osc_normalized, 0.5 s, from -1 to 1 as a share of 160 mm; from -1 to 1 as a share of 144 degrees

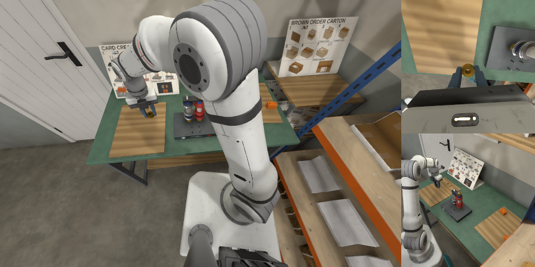R 370 424 172, 0 0 -100, 38 -93 0, 29. Base. Camera -8 156 646, 53 5 -85, 9 -100 0

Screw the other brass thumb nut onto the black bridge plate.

[0.086, -0.553, 0.460, 0.000, 0.000, 0.000, 1.00, 0.000, 0.000, 0.000]
